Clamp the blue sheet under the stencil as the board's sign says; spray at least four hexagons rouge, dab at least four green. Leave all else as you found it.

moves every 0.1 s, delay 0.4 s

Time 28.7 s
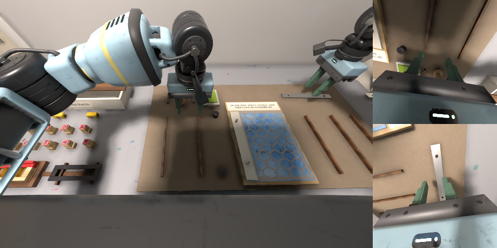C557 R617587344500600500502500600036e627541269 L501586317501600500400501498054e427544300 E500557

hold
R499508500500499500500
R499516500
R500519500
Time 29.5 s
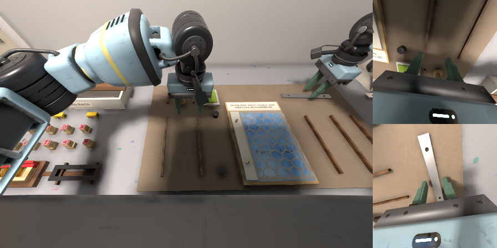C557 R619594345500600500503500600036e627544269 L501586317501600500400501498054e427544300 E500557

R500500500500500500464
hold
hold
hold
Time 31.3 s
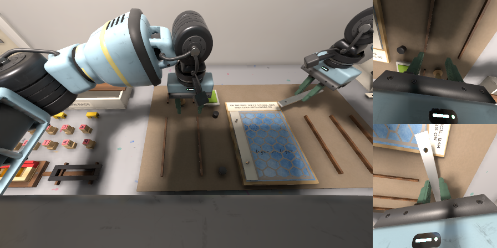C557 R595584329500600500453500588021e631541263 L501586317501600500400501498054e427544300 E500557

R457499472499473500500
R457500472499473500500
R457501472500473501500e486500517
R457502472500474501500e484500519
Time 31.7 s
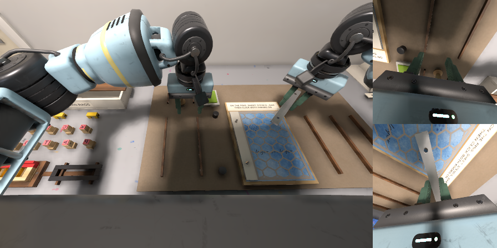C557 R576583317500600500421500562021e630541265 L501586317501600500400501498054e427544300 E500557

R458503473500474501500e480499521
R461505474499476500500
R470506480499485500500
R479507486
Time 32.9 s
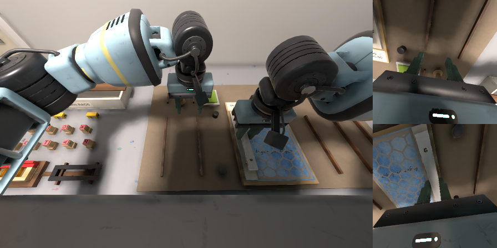C557 R541586294500600499400500498021e615542281 L501586317501600500400501498054e427544300 E500557

R500510500
R500510500
hold
hold
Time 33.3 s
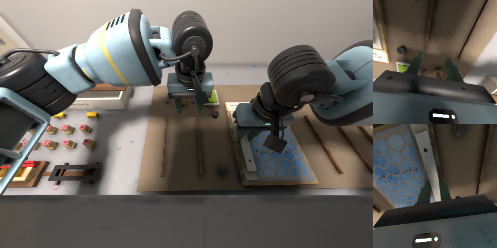C557 R542590294498600501400498499021e617545279 L501586317501600500400501498054e427544300 E500557

hold
R501500500500500500511
hold
hold
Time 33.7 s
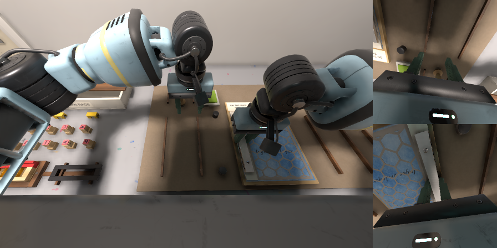C557 R542593294498600501400498498021e617546279 L501586317501600500400501498054e427544300 E500557

hold
R501494502 L502500500499496499497
R504484505 L507499501498489498500
R511478513 L513498502497482496497
R521479523 L518497502496475495500
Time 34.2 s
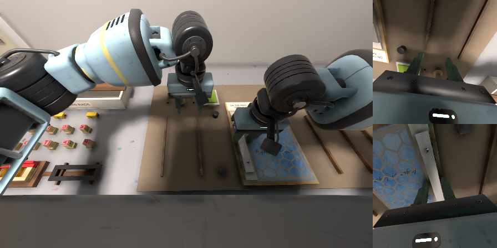C557 R542593294498600501400498498032e618546278 L501586317501600500400501498054e427544300 E500557

R529484531 L519497503495471495496
R533490535 L520497503494470495500
R534495537500500499500 L521497504493470496497
R534499537e507496493 L521497503492470496500
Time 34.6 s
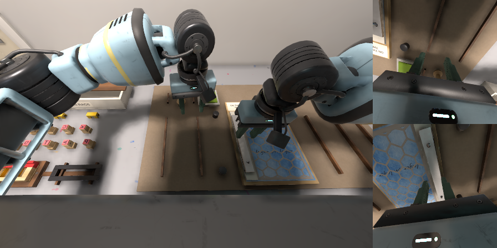C557 R545586298498600501400498498032e620542277 L505586318505600497402505478048e430545300 E500557

R534502537500500499500 L520499503492470496497
R534503537 L520500503491471497500
R533505535 L519503504493477498500
R532506534500500499500 L518509503497488499500
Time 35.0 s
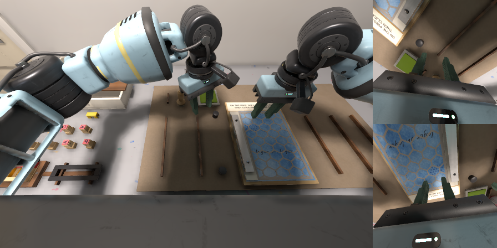C557 R559582313499600500400499498032e624541273 L513584319514599492422506437041e436546300 E500557

R527506530 L514509503
R520505523 L506505501
R512504514 L501501500
L500500500500500499500
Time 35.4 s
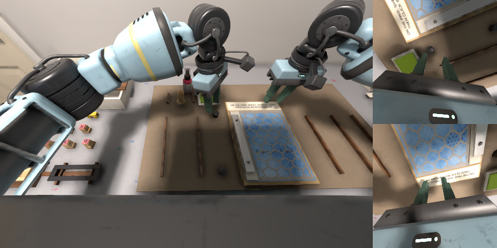C557 R574583329499600500400499498032e624541272 L522584320522597487451500413038e441548299 E500557

R500500501
hold
hold
R500500500 L500511500
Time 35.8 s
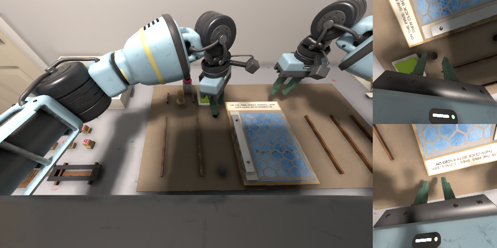C557 R581585337499600500400499498032e623541274 L524586321522597488452500412038e443548299 E500557

L500521500
L500524500
L500519500
L500512500
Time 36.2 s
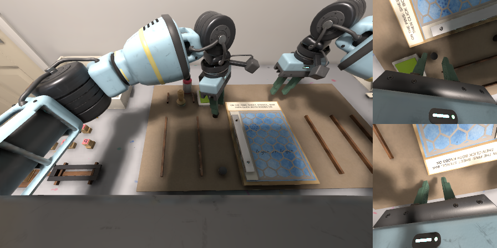C557 R581585338499600500400499498032e623541274 L525588321523597488452500412038e443549299 E500557

hold
L500500500
L500500500500500500462
hold
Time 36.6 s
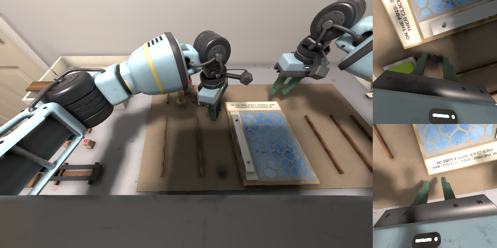C557 R581585338499600500400499498032e623541274 L525596321523597487452500412038e442554299 E500557

hold
hold
hold
hold
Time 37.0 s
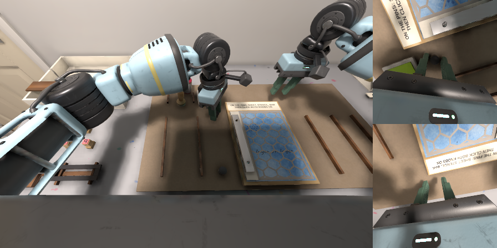C557 R581585338499600500400499498032e623541274 L525596321523597487452500412021e442554299 E500557

L502491498
L505481496
L514474492
L522474487
L528479484
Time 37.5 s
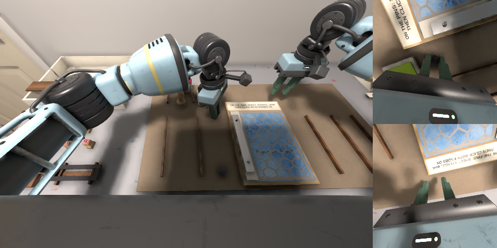C557 R581585337499600500400499498032e623541274 L525595321523597487452500412019e443553299 E500557

L529488483
L523497486500500499500
L514505491
L506505496
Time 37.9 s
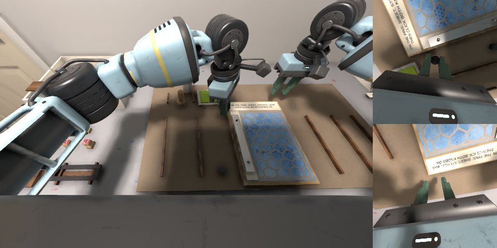C557 R581585338499600500400499498032e623541274 L533585316523597487452500412019e450547299 E500557

L502502499
hold
hold
L500506501
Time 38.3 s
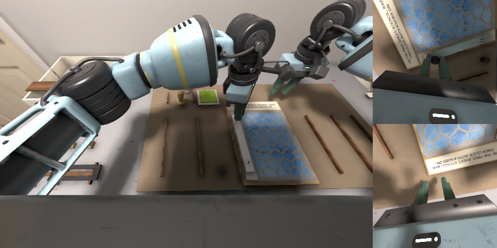C557 R581585338499600500400499498032e623541274 L540585311523596487452500412019e456547297 E500557

L500511502
L500513502
L500512501
L500513500
L500514500
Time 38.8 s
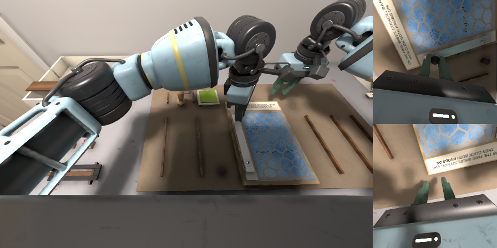C557 R581585338499600500400499498032e623541274 L540587312523596487452500412019e456548297 E500557

L500515500
hold
hold
L500506500
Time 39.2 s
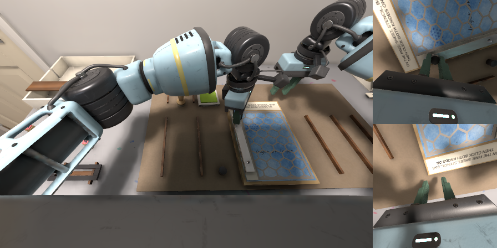C557 R581585338499600500400499498032e623541274 L541590312524596488452501412019e455550297 E500557

L500499500
L501497500
hold
hold
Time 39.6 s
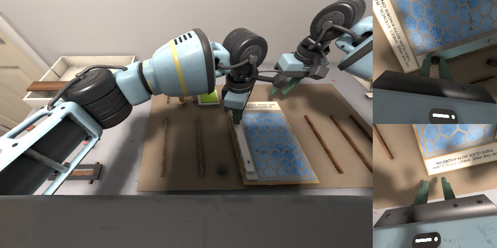C557 R581585338499600500400499498032e623541274 L541590312524596488452501412019e455550297 E500557

hold
L500499499500500500515
hold
L500499500
